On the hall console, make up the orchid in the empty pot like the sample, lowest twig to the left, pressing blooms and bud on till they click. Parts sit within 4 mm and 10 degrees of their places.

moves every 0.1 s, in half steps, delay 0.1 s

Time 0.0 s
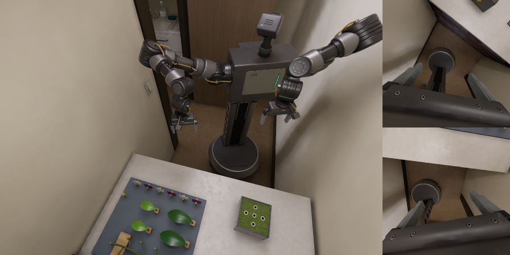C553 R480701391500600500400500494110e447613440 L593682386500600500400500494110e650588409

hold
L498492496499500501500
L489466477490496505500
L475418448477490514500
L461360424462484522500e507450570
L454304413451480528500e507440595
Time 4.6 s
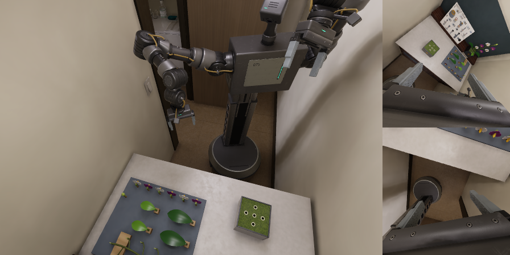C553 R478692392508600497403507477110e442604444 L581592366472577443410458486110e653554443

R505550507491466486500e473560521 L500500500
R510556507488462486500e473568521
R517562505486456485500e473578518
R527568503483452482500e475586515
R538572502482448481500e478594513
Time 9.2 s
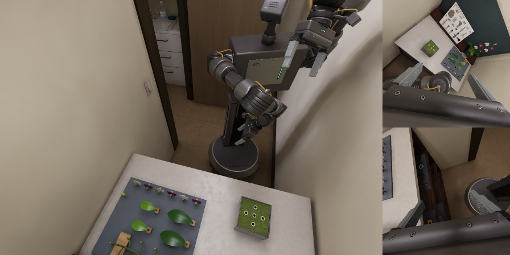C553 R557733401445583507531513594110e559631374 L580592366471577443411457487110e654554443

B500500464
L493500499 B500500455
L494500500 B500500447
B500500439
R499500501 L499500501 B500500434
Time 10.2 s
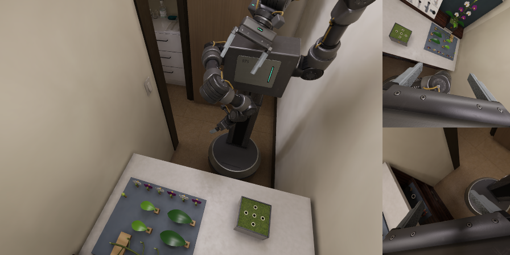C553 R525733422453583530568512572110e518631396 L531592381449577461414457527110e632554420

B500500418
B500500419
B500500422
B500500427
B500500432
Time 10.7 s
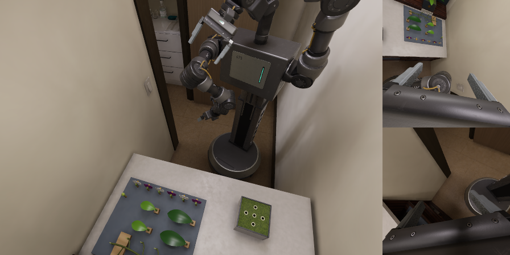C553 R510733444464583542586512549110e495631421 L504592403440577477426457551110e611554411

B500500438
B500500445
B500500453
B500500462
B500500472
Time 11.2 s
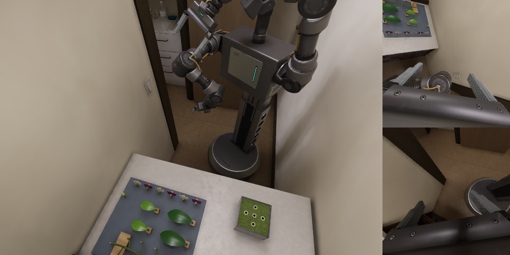C553 R504733463474583549595512529110e483631446 L489592424437577491438457566110e593554408

L503500497 B500500482
B500500491
R503498497 L504498496500498500500 B504500498
B514500501
B526500501
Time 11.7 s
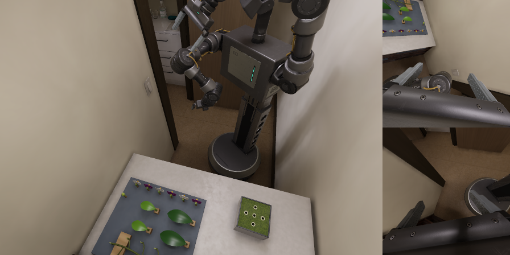C553 R503733465476583549596513526110e481631450 L487592427436577492440457568110e590554407

B538500501
L484508491 B548500500
R491504495 B556500500
B562500500
B566500501
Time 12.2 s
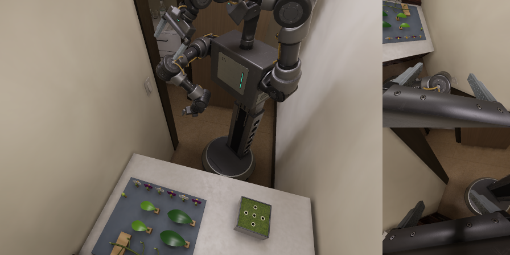C553 R483733451476583549596513526110e465631437 L467592412436577492440457568110e574554395

B567500501
B566500501
B563500500
B559500500
B551500500
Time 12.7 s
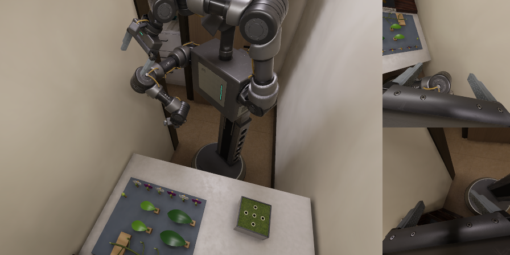C553 R455733430476583550596512526110e437631417 L439592392437577492440457568110e546554375

B543500500
B532500500
B520500500
B508500501
B501500504
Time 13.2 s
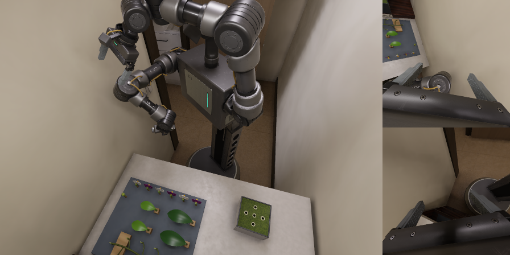C553 R440733419476583550596512526110e420631404 L424593380437577492440457567110e529554362

B499500511
B500500520
B500500528
B500500536
B500500543
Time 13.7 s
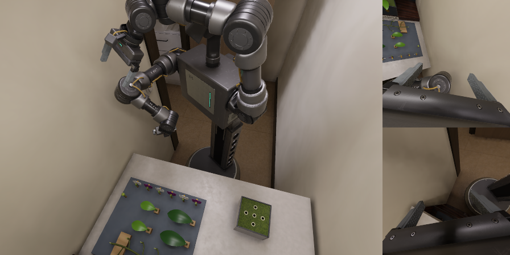C553 R443733413472583547593512534110e423631396 L430592373437577487435457563110e535554363

L504498498 B500500550
R504498501 B500500557
B500500563
R501500499500498500500 B500500568
B500500572
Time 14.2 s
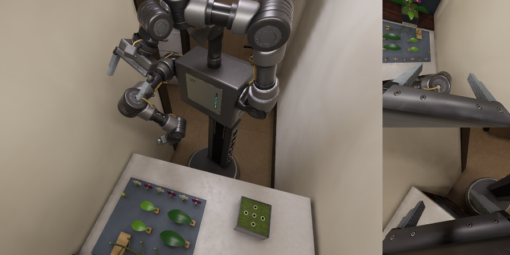C553 R450733395462583540584512553110e434631374 L446592354441577474423457547110e551554366

B500500577
B500500580
B500500582
B500500584
L501500501 B500500585
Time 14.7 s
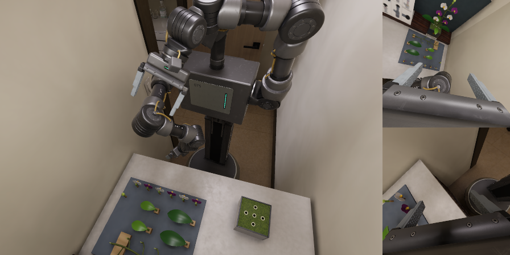C553 R466733374452583527564512576110e457631350 L474592333452577458412457523110e571554376

R500500500 B500500585
B500500585
B500500584
B500500581
B500500578
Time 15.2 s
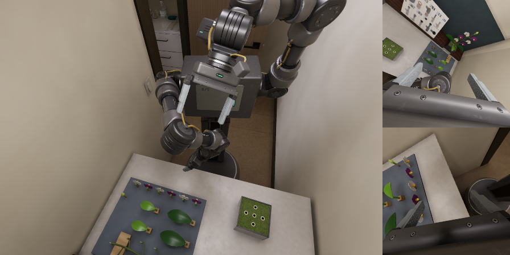C553 R489733358446583511538512592110e488631332 L509592322467577445410457495110e588554392

B500500574
B500500569
B500500564
B500500559
B500500552
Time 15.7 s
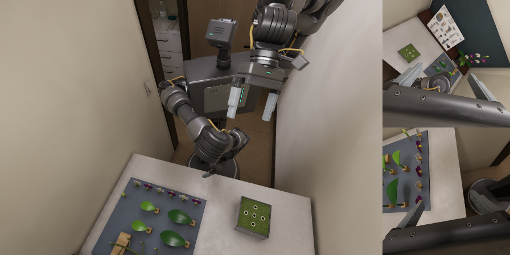C553 R510733351445583497514512598110e515631326 L538592321481577439414457473110e597554408

B500500545
L497500500 B500500539
B500500530
R497500500 B500500522
L496500499 B500500514
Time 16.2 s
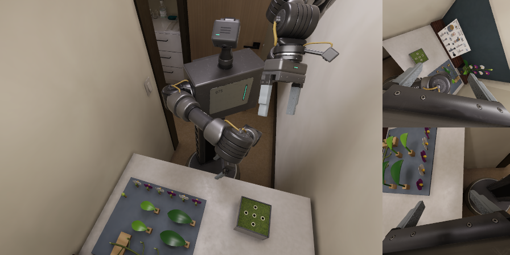C553 R521733349446583490501512599110e530631325 L553592323490577437418457461110e601554418

B500500507
hold
R499500499500502500500
hold
hold
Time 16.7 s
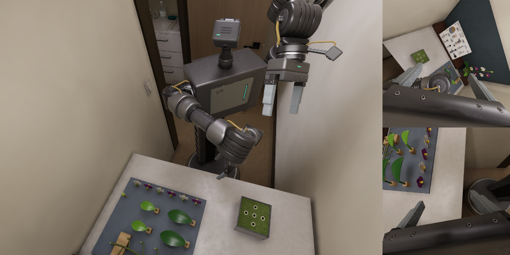C553 R522733349446583490500512599110e531631325 L554592323490577437419457460110e601554418

hold
R495500490500502497496
R486502477500502494486
R472504453501506490500
R462508434502508486486
R453510415503510481500
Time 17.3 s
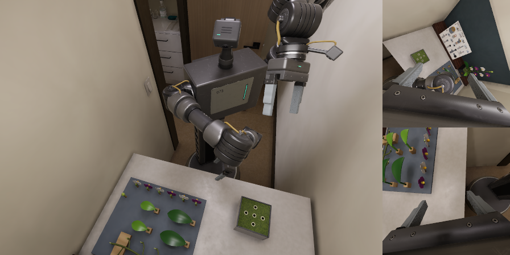C553 R519733343449586492504512599089e521630318 L555592324490577437419457461110e601554418

R448510405502512480486
R445510400502514477500
R446510401502512477485
R445508400502512477500e348508469
R448508399502512477486e347520479
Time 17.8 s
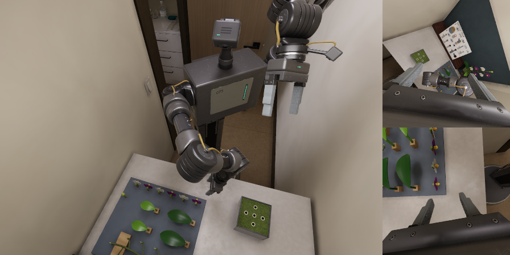C553 R506736319465594498516508598054e487627306 L554592323490577437419457461110e601554418

R445510400502512477500e354524489
R446510401500512479488e371526500
R450510406502512480500e393528506
R454514416500510482495e411532509
R465520437499508486500e442528507
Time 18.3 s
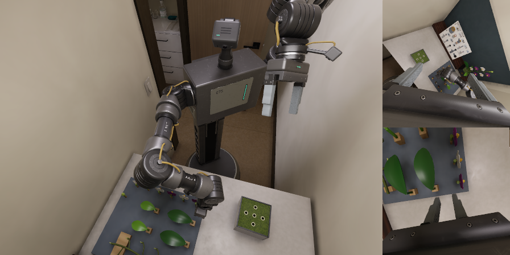C553 R493739295483598503527502596024e456634306 L554592323490577437419457460110e601554418

R476528457500506492500e468532503
R490534478e484536499
R497540492500500497500e494544500
R499540499e496536499
R500534500e501526499
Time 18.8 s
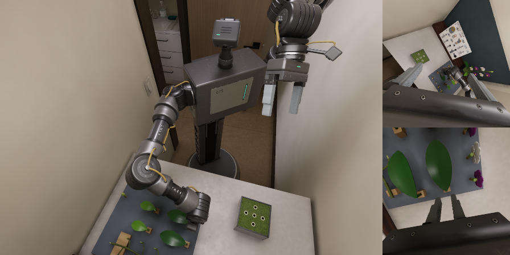C553 R489746287488599504530500595024e452642306 L554592323490577437419457460110e601554418

R500526500e504520496
R500516503
R501506501
hold
R500500500
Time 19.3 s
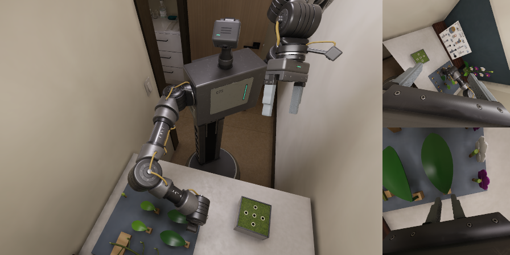C553 R489751287489599504530500595024e452646306 L554592323490577437419457460110e600554418

hold
hold
R501504501
R501510501
R503518500
R503524500
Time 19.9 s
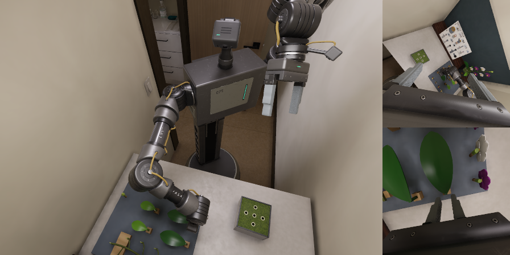C553 R489753287489599504530500595024e453647306 L554592323490577437419457460110e600554418

R501524501
R500522503
R499520501
R499518501e499520501
R500514500e495520503
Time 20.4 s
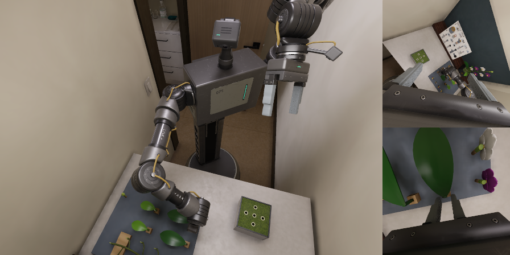C553 R489759287489599504530500595024e454651306 L554592323490577437419457460110e600554418

R499510501e496520502
hold
hold
R500500500
R500500500499500501476
hold
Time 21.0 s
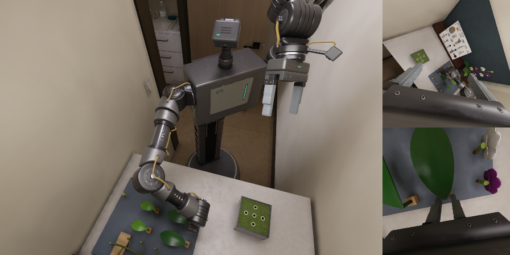C553 R489760287489599504530500595024e453654306 L554592323490577437419457460110e601554418

R501500501500500500500
hold
hold
hold
R500496500
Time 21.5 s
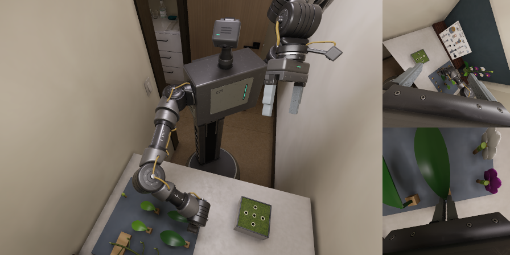C553 R489760287488599503530500595005e453654306 L554592323490577437419457460110e601554418

R500490500
R500478500
R500470500
R500462500
R500460500
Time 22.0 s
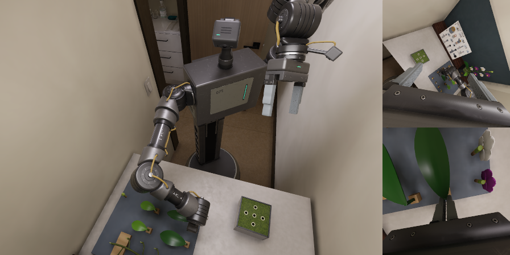C553 R489755287489599503530500595005e452650306 L554592323490577437419457460110e601554418

R500464500
R500472500
R501484501
hold
hold
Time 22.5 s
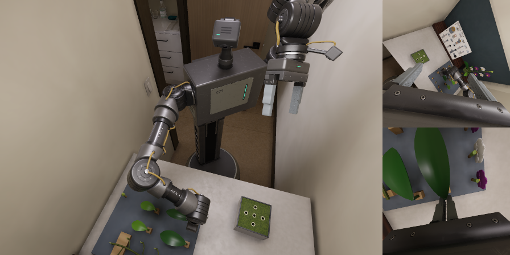C553 R489749287489599503530500595005e451647306 L554592323490577437419457460110e601554418

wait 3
R503492500500504500500
R506482500501510501500
R511466499501518501500
R517452499502524504500
R521442497503532505500e521462495
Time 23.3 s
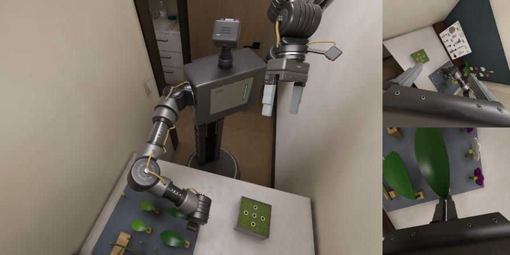C553 R490745287488599505538500592005e452644306 L554592323490577437419457460110e601554418

R524440497504536504500e525452496
R527448497503540503500e527460497
R528460498503540503500e527468497
R530474500501540501500e525472499
R531482498500540500500
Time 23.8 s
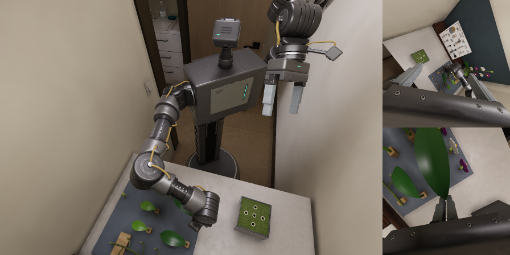C553 R496732287488599511565499576005e458635305 L554592324490577437419457460110e601554418

R530488500500540500500
R533486500500540500500
R533488500500540500500
R533488500500540500500e515496498
R531488498500540500500e517486499
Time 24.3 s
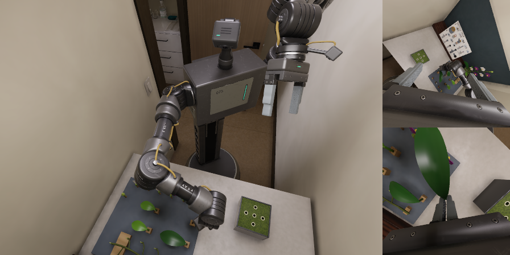C553 R504729287493599515587499549005e462634305 L554592323491577437419457460110e600554418

R531488498500540500500e517490499
R533490500500540500500e514498499
R534488498500540500500
R532488497500540500500
R532488497500540500500
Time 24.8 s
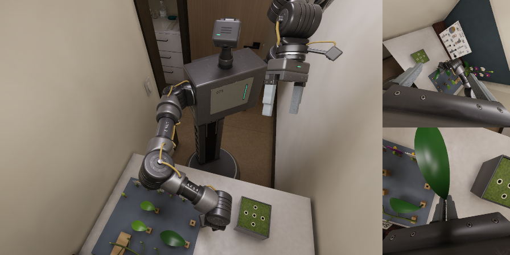C553 R511726286497599516598499520005e465633305 L554592323490577437419457460110e601554418

R533492500500540500500e511498499
R534494501499540499500e513490501
R536494502499540499500
R538496502500540500500
R540498504500540500500
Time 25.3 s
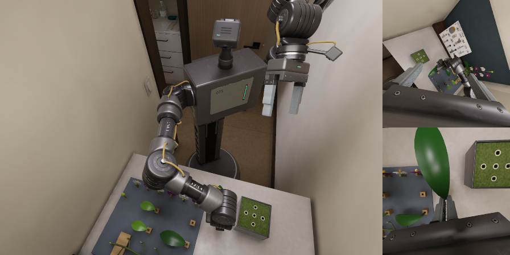C553 R521724286504599515598499482005e469633305 L554592323490577437419457460110e600554418

R540500504500540500500
R540498504500540500500
R538500502500540500500
R538498502500540500500
R540498504499540499500
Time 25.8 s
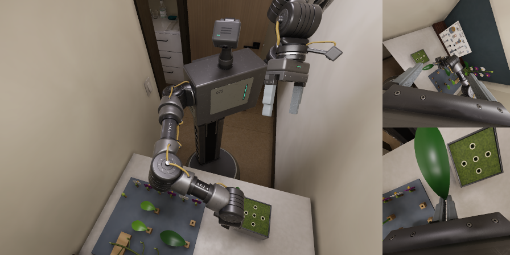C553 R530724287509599513586499449005e473636304 L554592323490577437419457460110e600554418

R538498502499540499500
R538500502500540500500
R538498502500540500500
R538500502500540500500
R538498502500540500500
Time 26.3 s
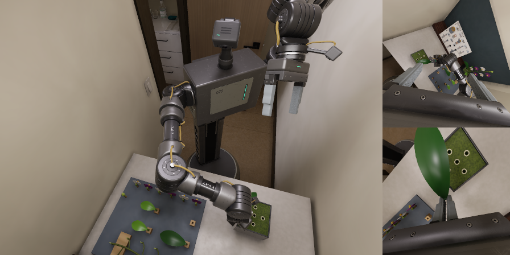C553 R539724287512599509566499425005e477639304 L554592323490577437419457460110e600554418

R538498502500540500500
R540498504499540499500e523502502
R538500502499540499500e529492504
R538498502500540500500e529488504 Le500498500
R538498502501540499500e531494504
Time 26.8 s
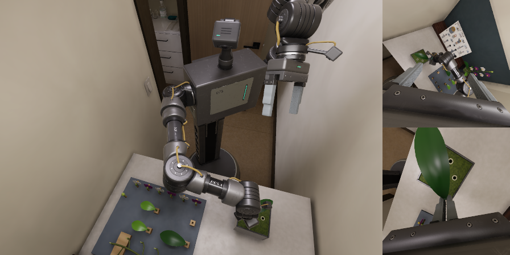C553 R549724288515599504533498406005e484639305 L554592323490577437419457460110e600555418

R538498502500540500500
R537500501500540500500
R537500501500540500500
R536500502499540499500
R537498504499540499500e537496509
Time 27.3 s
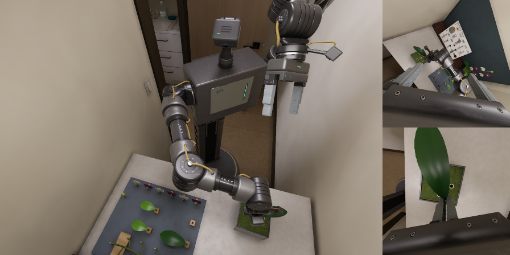C553 R559724288516599499499499400005e492641306 L554592323490577437419457460110e601553418

R537498504500538500500e539488511 Le497506500
R538498502500534500500e543492512
R536504502500528500500
R533506500499520499500
R526512501500512500500
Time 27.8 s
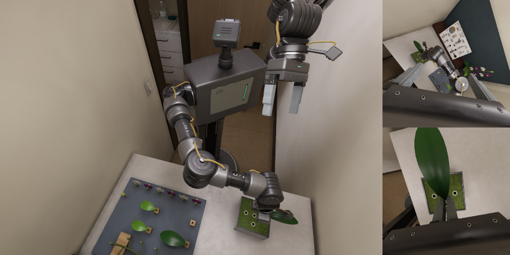C553 R568724289515599494471498404005e502640308 L555592324490577437419457460110e600554418

R517518499
R508520500500502500500
R503520500
R500516500
R500514500
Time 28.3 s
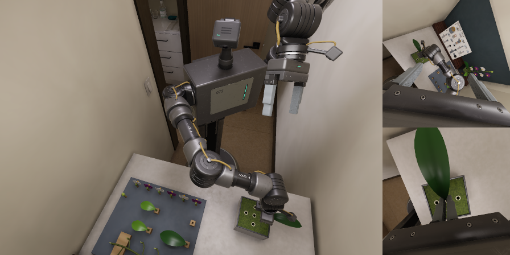C553 R571728289514599493467499406005e505643309 L554592323490577437419457460110e600554418

R500510500
hold
hold
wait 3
R500500506501498499500
R500502508
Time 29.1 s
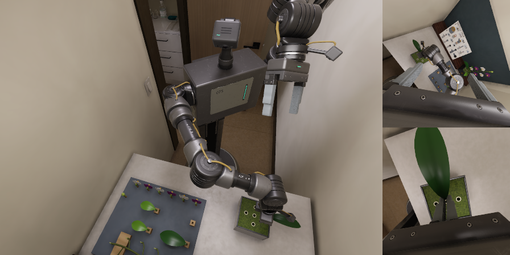C553 R571730289515599493467498406005e505644309 L554592323490577437419457460110e600554418

R500508508501498499500
R500514506
R500514503
R500512500
hold
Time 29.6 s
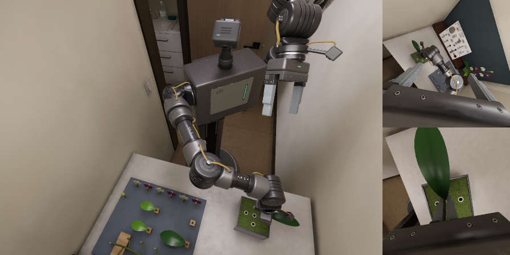C553 R571732290515599494468500405005e504646309 L554592323490577437419457460110e600554418

hold
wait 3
R500502500
R500504500
R500510500
R499512499
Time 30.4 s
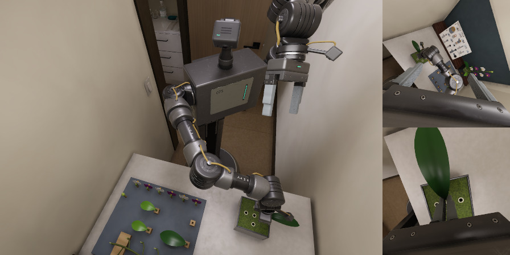C553 R571733290515599494468500405005e504647309 L554592323490577437419457460110e600554418

R499514499
R501512499
R501512501
R501510501
hold
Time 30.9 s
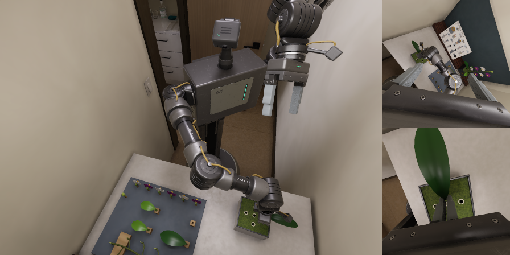C553 R571736290516599494468499405005e505649309 L554592323490577437419457460110e600554418

hold
hold
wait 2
R500508500
R499516499
R500524500
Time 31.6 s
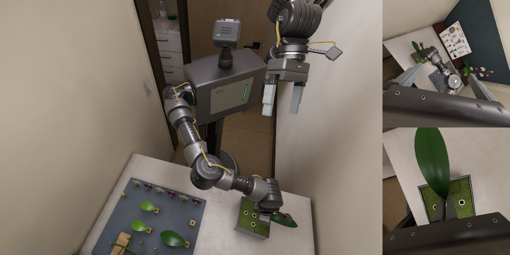C553 R571738290515599494468500405005e505650309 L554592323490577437419457460110e600554418

R500528500
R499528501
R499524501
R499518501
R499512499
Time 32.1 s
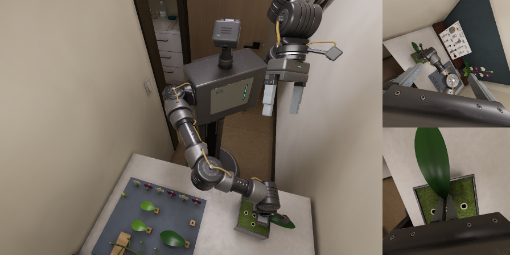C553 R571745290516599494468500405005e506655310 L554592323490577437419457460110e600554418

R499506499
R500502500499500501519
hold
hold
hold
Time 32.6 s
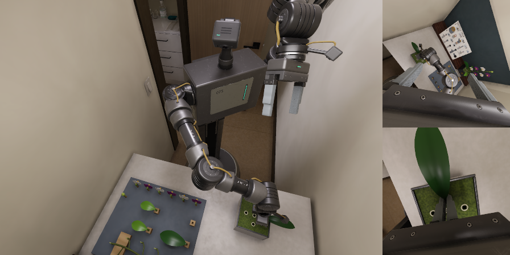C553 R571745290515599494468499405012e506655310 L554592323490577437419457460110e600554418

hold
hold
hold
R500494500
R500486500
R497472500500496500500e493476496
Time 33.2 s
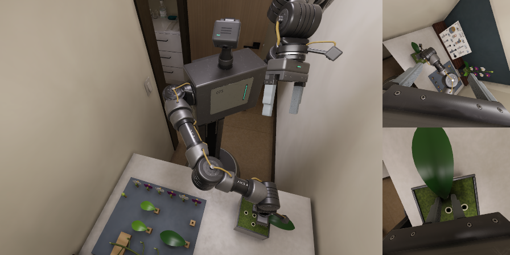C553 R571744290515599494468499405024e506654310 L554592323490577437419457460110e600554418

R494460500500492500500e490468493
R490450499500486500500e481460494
R484446499501478499500e478458488
R479452497500468500500 Le500498500
R473466497500462500500
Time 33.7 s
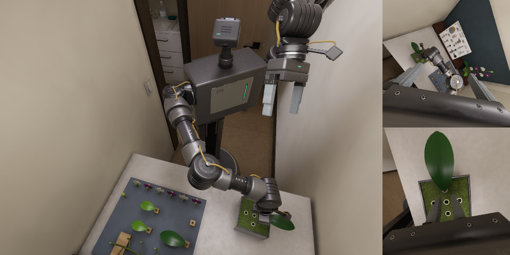C553 R568733289516599496482499402024e501645308 L554592323490577437419457461110e601553418

R469482499501460501500
R466488496500460500500
R464498498500460500500
R463500496500458500500
R463500496501460501500e476482494
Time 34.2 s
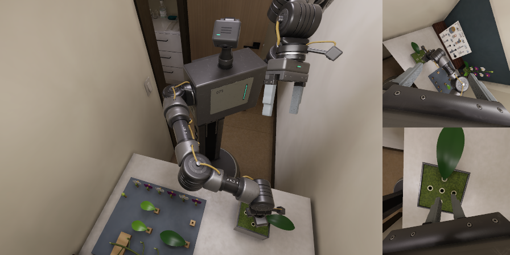C553 R561730289517599501514499401024e495642306 L554592323490577437419457460110e601554418

R463500496501460501500
R464500498500460500500
R464500498500458500500
R463500496500458500500
R464500498500458500500
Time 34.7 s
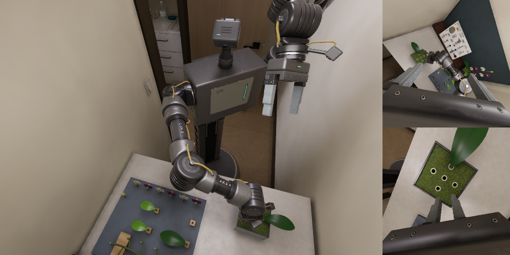C553 R552730288515599507547499412024e489639305 L554592323490577437419457460110e601554418

R462500498500460500500
R464498498500460500500
R463500496501460501500
R464500498501460501500
R465502500500460500500
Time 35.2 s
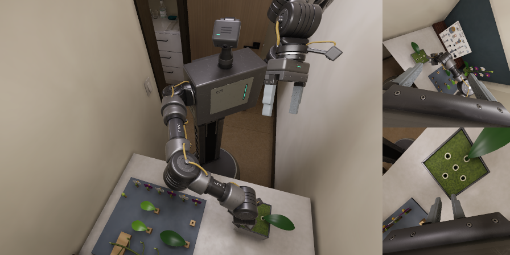C553 R543731287511599512575500434024e485636305 L554592323490577437419457460110e601554418

R466502499500460500500e493480502
R467504500500460500500e496482502
R467502500500458500500
R467502500500458500500
R466502499500460500500e494498500
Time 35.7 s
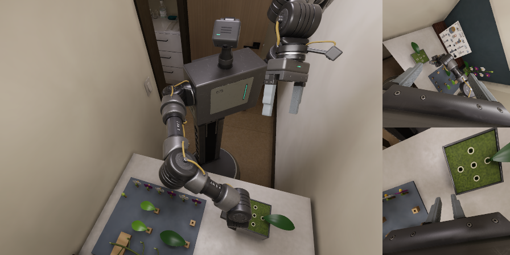C553 R534731287507599515593499464024e483632305 L554592323490577437419457460110e601554418

R467504500500460500500e490504499
R467504500500460500500e486506498
R466504499500460500500e486506498
R466504499500460500500e490502499
R466504499500458500500e494498500
